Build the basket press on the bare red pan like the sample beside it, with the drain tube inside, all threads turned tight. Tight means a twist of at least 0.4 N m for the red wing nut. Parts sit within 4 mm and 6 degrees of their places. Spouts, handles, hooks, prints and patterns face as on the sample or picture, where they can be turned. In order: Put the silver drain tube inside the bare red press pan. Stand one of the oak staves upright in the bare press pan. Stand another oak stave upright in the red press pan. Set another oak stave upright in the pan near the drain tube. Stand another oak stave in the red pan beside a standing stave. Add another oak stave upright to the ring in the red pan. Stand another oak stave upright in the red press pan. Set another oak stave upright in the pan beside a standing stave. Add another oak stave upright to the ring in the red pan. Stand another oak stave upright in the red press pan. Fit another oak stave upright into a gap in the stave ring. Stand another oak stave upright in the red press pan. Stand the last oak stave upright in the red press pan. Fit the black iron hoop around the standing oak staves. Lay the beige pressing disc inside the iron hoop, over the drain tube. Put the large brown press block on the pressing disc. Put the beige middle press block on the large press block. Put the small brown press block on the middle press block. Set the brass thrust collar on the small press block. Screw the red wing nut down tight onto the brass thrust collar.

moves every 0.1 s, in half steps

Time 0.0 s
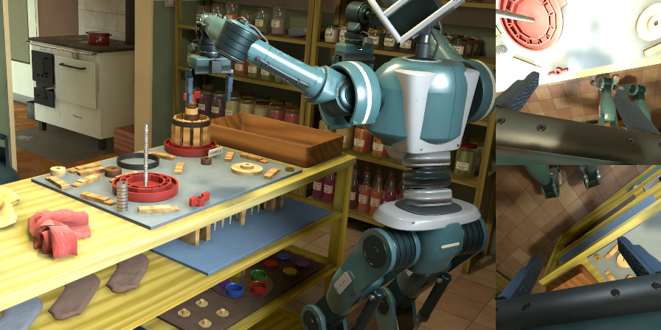C517 R583576711500600500412501453110e645533751 L477589689499600500588500547110e496537617

hold
B501500503
B502502509
B504504518
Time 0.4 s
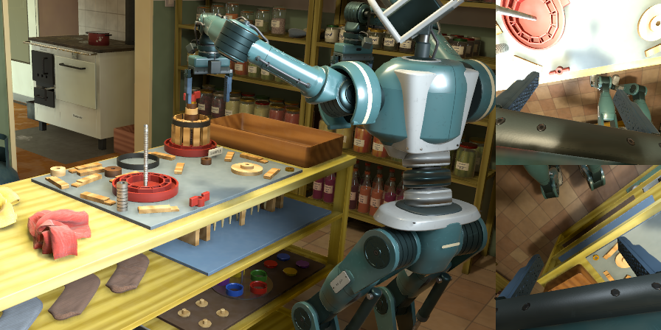C517 R582576710500600500412500452110e643533752 L476589687499600500587501549110e496537615

B506505528
B507506537
B509508544
B511510551
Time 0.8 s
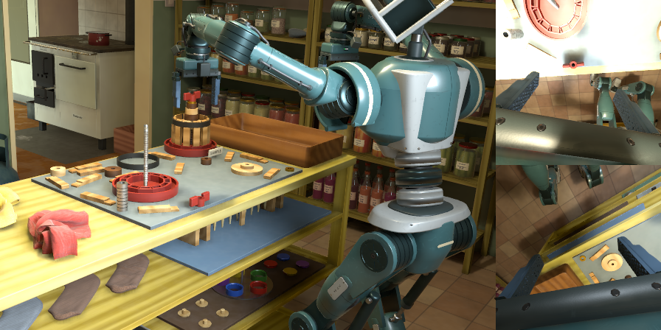C517 R570576707500600501419500441110e628533755 L468589671499600500581501559110e496537603

B512511558
B513512565
B514513569
B515514573
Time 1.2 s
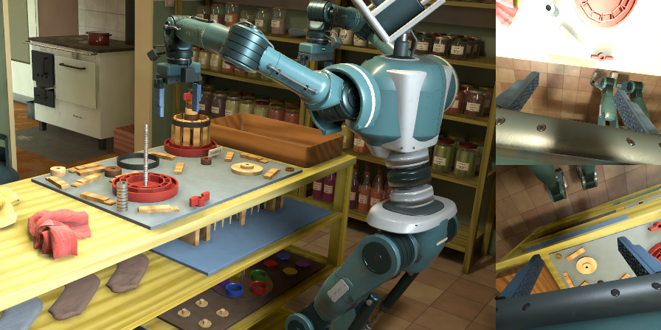C517 R554576699500600501431501428110e600533757 L460589646499600500569500572110e500537582

B515514577
B516514579
B516515579
B516515579
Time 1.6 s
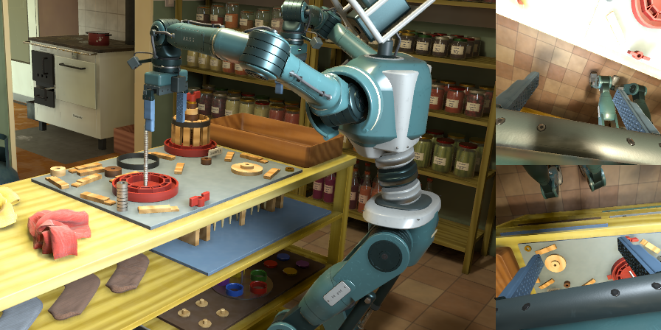C517 R532576682500600501453501412110e565533751 L456589605500600500547500588110e511537558

B516515577
B515514575
B514514572
B514513567
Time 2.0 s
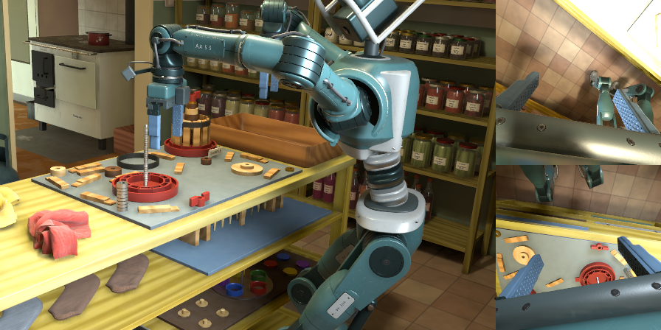C517 R518576663500600501474501403110e533533738 L462589571500600500526500597110e526537537

B513511562
B511510556
B510509549
B509508541
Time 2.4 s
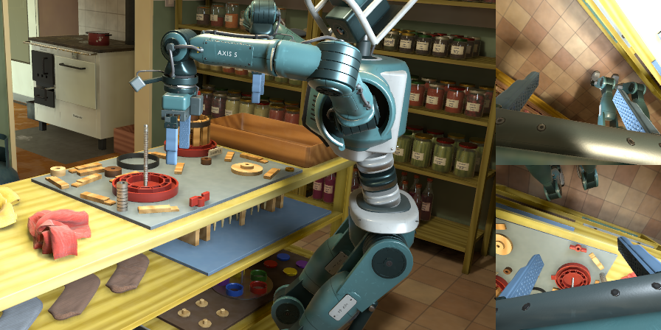C517 R511576648500600501491501400110e512533723 L471589548500600500509500600110e541537524

B507506533
B505504524
B503502515
B501501507
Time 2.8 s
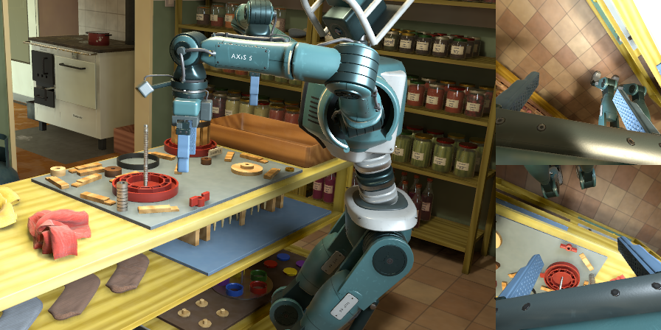C517 R509576642500600501497501400110e504533716 L475589539500600500502500600110e548537520

hold
hold
R490506500497514504500
R476514499493530505460
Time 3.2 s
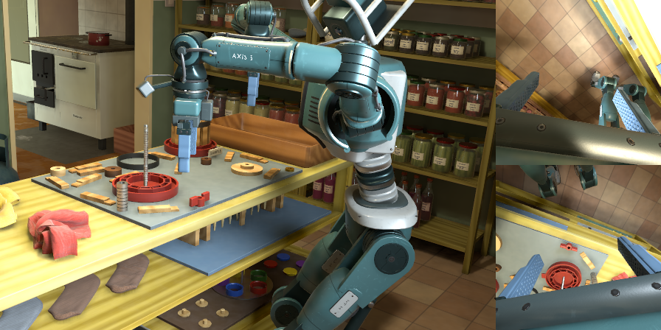C517 R507577642498600499490499401110e504533716 L475589539500600500502500600110e548537519

R451526501486552508460
R426540502479570512460
R410548503475578511460
R401552505474578509462e499524536
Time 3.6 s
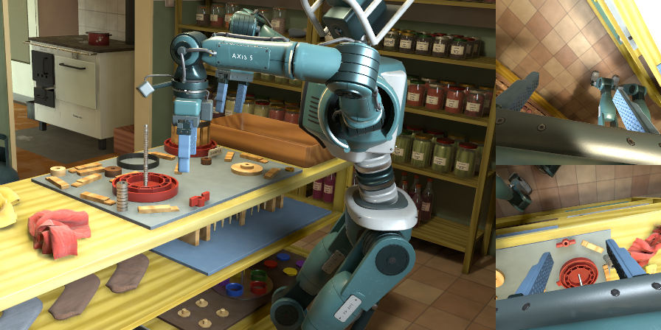C517 R490587642487598487441482421074e504537723 L475589539500600500502500600110e548537519

R393558506473576505500e496530532
R391560505469574502500
R391560507467570502500
R389562507467566500500
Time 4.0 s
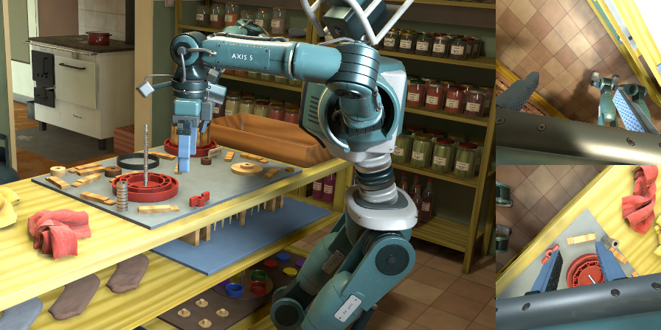C517 R466600644474594476410468470050e502545729 L475589539500600500502500600110e548537519

R389564505466566497500
R391568505462566497500
R393568504458564494500
R398570502457564492500e489560496
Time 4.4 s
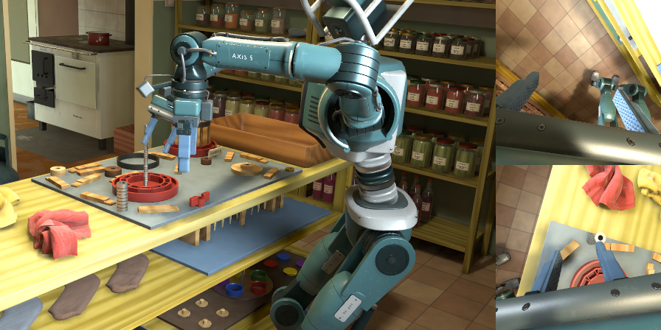C517 R442615645463586465408471526050e499559730 L475589539500600500502500600110e548537519

R404572500453564489500
R413572497451562488500
R431568497458552488500
R450556494467538490500
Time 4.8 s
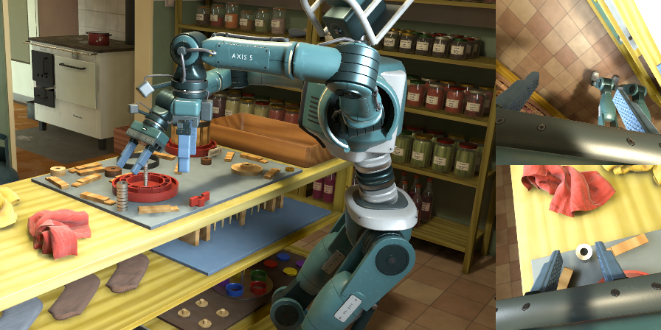C517 R425631646453577456427495568050e497573728 L475589539500600500502500600110e548537519

R471536492480522496500
R489518494492508500500
R498506498498502500500
R500502500
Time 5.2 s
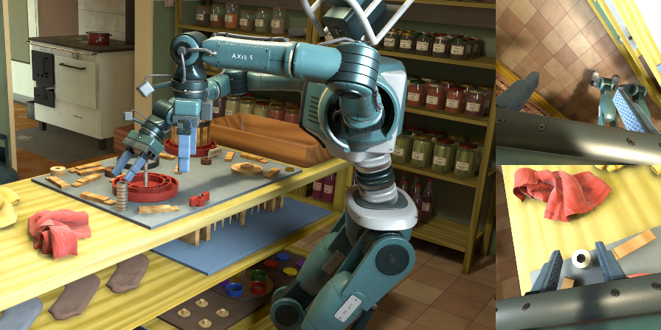C517 R422635645451575455432500573050e497578726 L475589539500600500502500600110e548537519

hold
hold
R500510500
R500522500
R500530502
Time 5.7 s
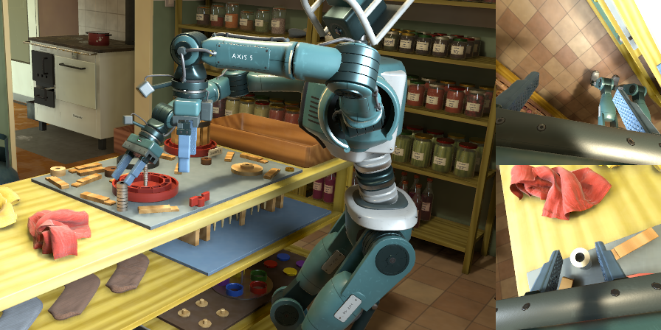C517 R422638645451575455432500573050e497579725 L475589539500600500502500600110e548537519

R500530502
R502524500
R500514500
R500504500502502500500
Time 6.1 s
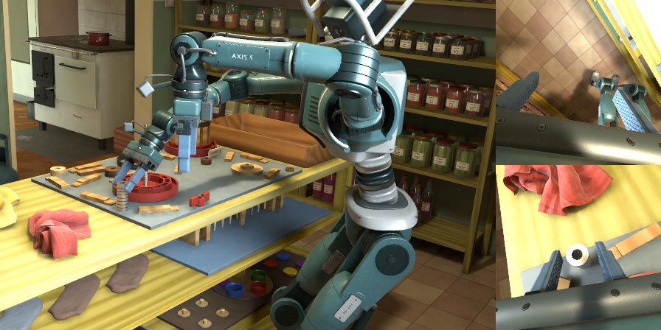C517 R422642645451575455432500574050e497582725 L475589539500600500502500600110e548537519

hold
R500500500500500500500
R500500500500500500460
R500500500500500500460
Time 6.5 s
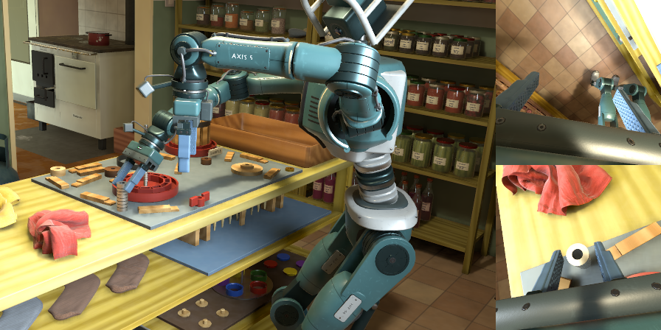C517 R422642645451575456433500574042e497582724 L475589539500600500502500600110e548537519

R500500500500500500460
R500500500500500500462
hold
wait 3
R500490502
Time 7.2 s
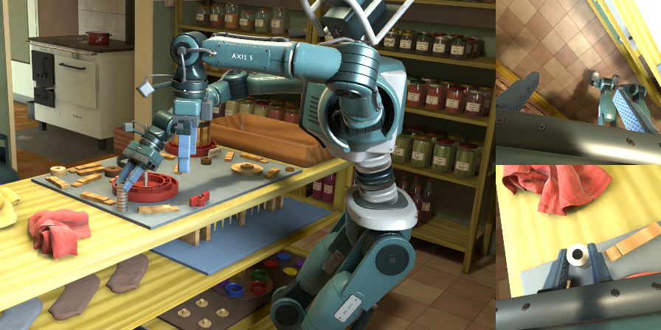C517 R422642645451575455433500574028e497582724 L475589539500600500502500600110e548537519

R499476504
R502444511500502500500e502464519
R506416522500506500500e503448527
R508394540500510500500e512438545
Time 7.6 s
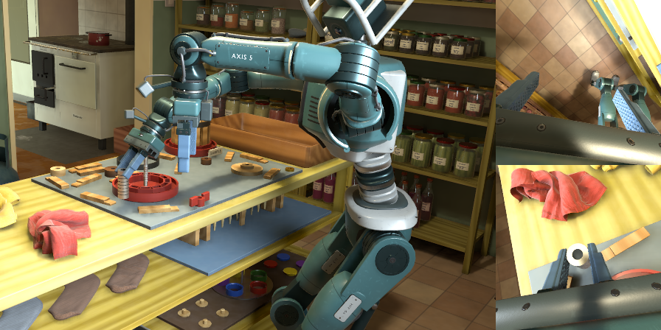C517 R423631648450575457434499575028e497575728 L475589539500600500502500600110e548537519

R512382555500512500500
R516378566500512500500
R518384573500512498500
R519388581500512498500
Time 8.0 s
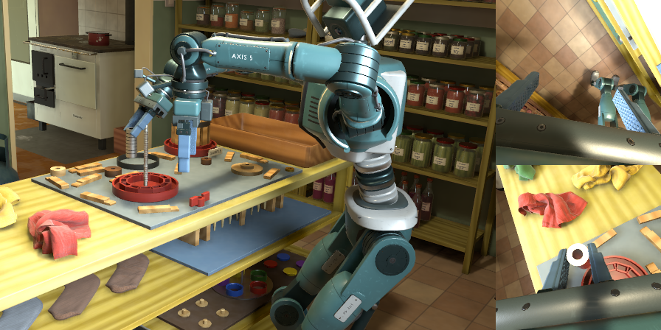C517 R427605662446575462442499581028e504562741 L475589539500600500502500600110e548537519

R520400585500512500500
R522426588500514500500
R520454583500516500500e545480550
R513486558498512500500e534490535
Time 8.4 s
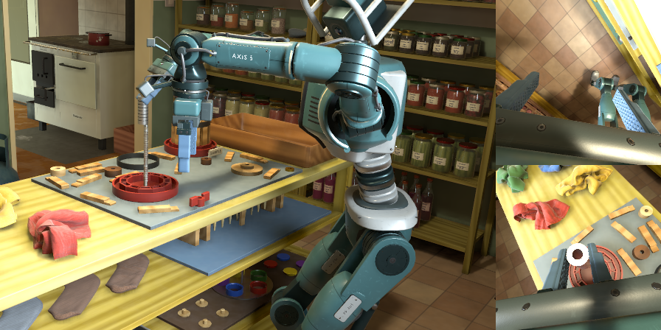C517 R432588681442575468451499587028e514555753 L475589539500600500502500600110e548537519

R506508530500506500500
R500512510500504500500
R500508502
hold
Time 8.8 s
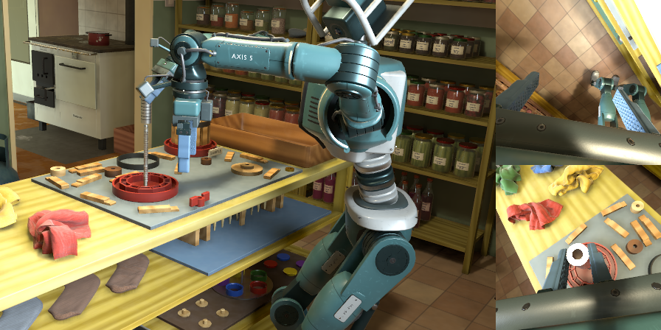C517 R432589684441575469454500589028e516556755 L475589539500600500502500600110e548537519

hold
hold
R500502502
R500508502
R500512500502500500500
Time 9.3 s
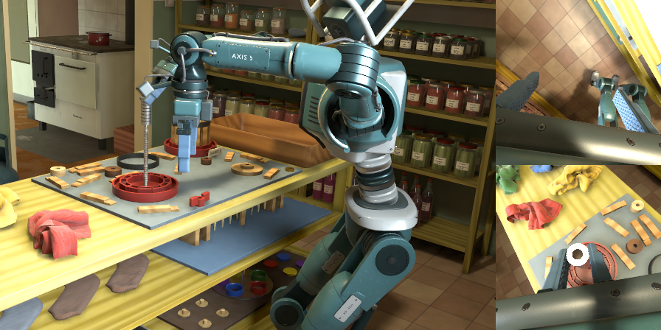C517 R432591685441575469454500589028e516556756 L475589539500600500502500600110e548537519

R500514500
R500512498
R500506500
R500502500
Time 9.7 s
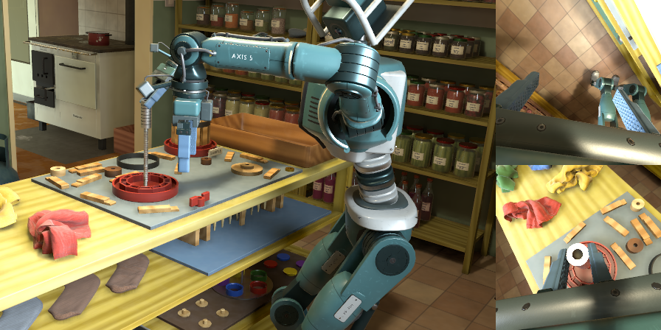C517 R432593685441575470454499589028e516557756 L475589539500600500502500600110e548537519

hold
hold
hold
R500510500
R500526500
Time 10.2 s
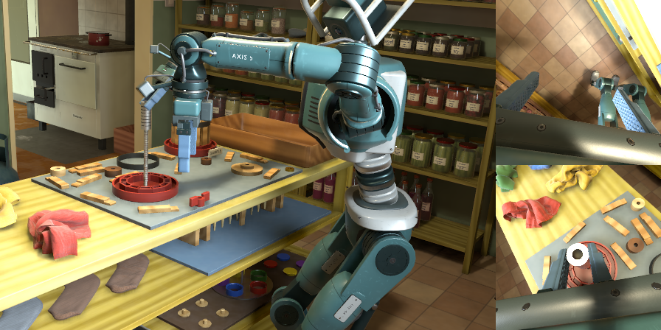C517 R432595685441575470454499589028e516557756 L475589539500600500502500600110e548537519

R500548500
R502562500
R502568500
R500570500
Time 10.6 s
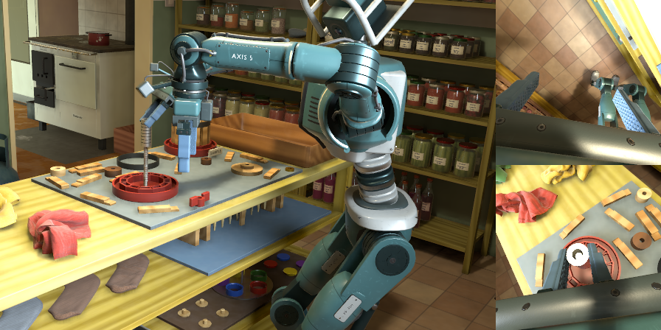C517 R432609685441575470454499589028e516563756 L475589539500600500502500600110e548537519

R500572500
R500572500e494526497
R502570500e498524500
R502568500e496524497
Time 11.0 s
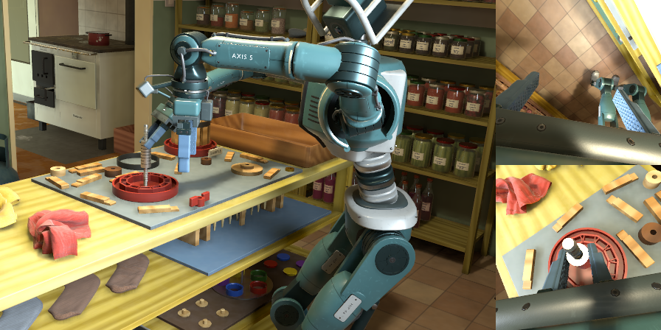C517 R432625685441575470454499589028e515569756 L476589539500600500502500600110e548537519

R502568500
R500562500
R500550500
R500534500
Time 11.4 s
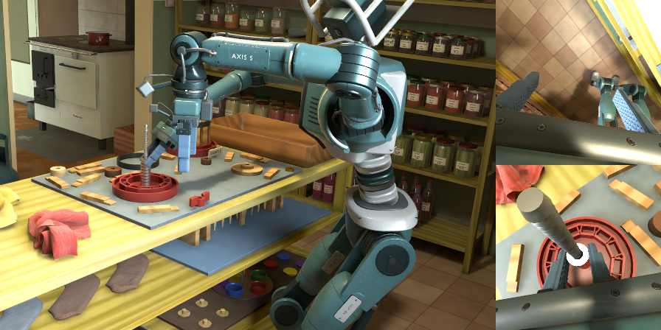C517 R432636685441575470454499589028e514575754 L475589539500600500502500600110e548538519

R502516498
R500506500
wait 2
R500504500500500500517
hold
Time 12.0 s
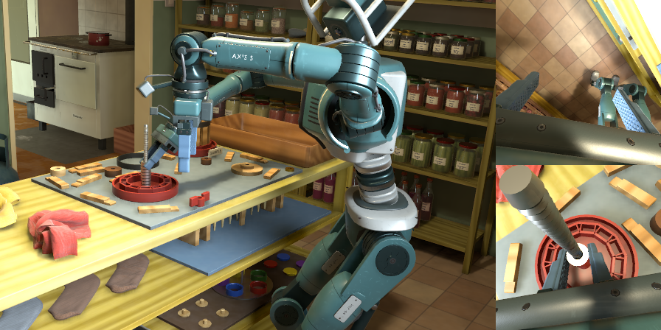C517 R432638685440574470454499589028e514577754 L476589539500600500502500600110e548538519

hold
hold
hold
hold
hold
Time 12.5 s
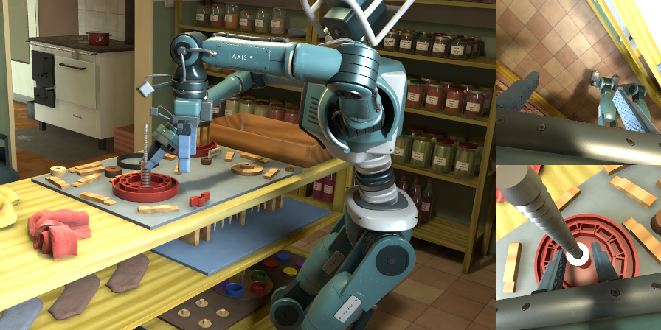C517 R432639685441575470454499589043e513577754 L475589539500600500502500600110e548538519

hold
R502498500
R507494503
R516486511500498498500
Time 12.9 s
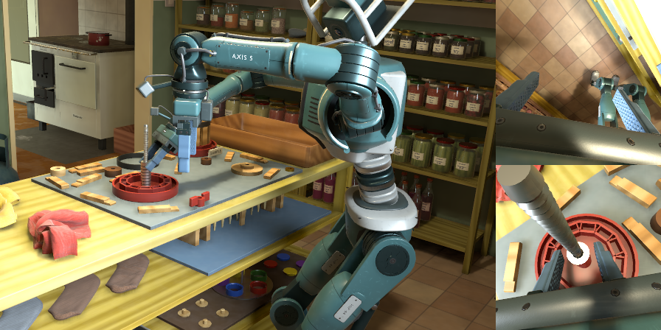C517 R433638685440575470454499589045e514577755 L475589539500600500502500600110e548538519

R532478527503492496500
R544472545509486496500
R549478573518474493500
R544486598525460489495
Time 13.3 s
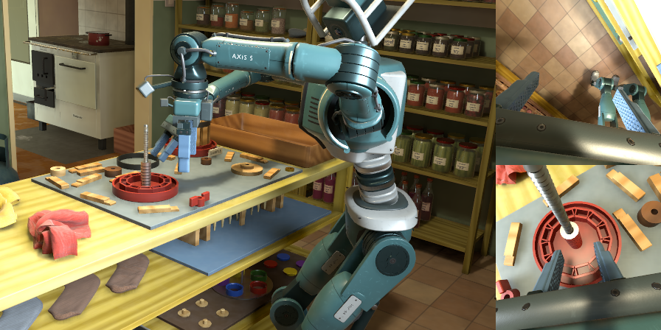C517 R442633695447579469444494582045e523571763 L475589539500600500502500600110e548538519

R535496615527454487500
R527506621525452487500
R520516626523450486500e533500519
R517524630521448486500e515500507
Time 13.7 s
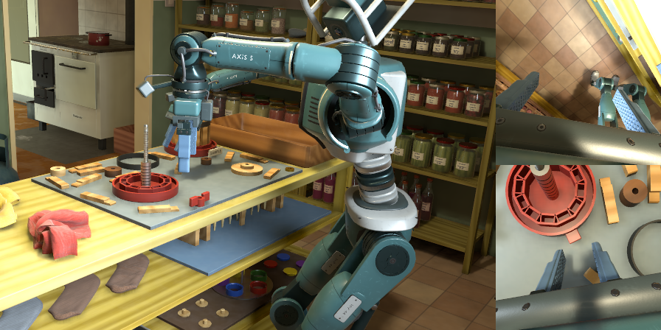C517 R449634722468589469417489555040e533570770 L475589539500600500502500600110e548537519

R514536627519446485500
R511546620517444485500
R511554602513446486500
R511558580509452487500
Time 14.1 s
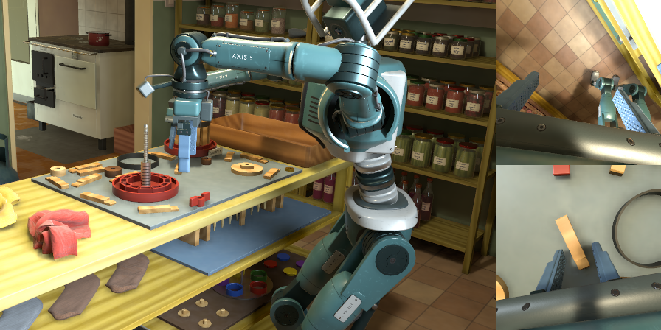C517 R452642745489595470402495521040e530573768 L475589539500600500502500600110e548537519

R507548546508466491500
R504534519505482495500
R501518506
hold
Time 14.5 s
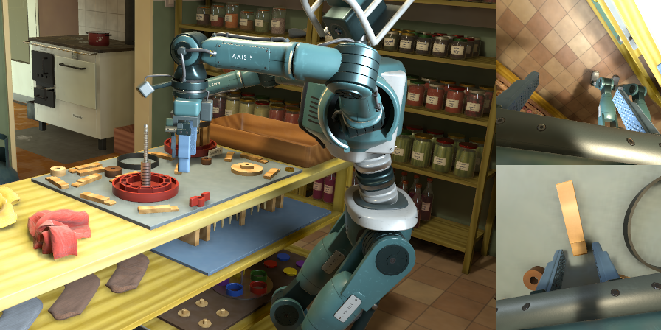C517 R454651754501596472400501499040e525577764 L475589539500600500502500600110e548537519

hold
hold
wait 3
R498500500
hold
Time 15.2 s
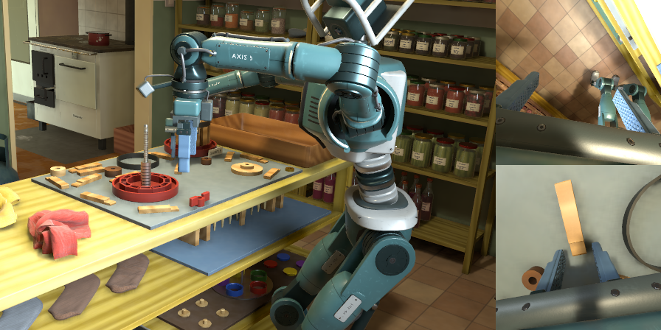C517 R453651754501596472400501500040e525577764 L475589539500600500502500600110e548537519

hold
hold
R502510498
R503518496
R503524496
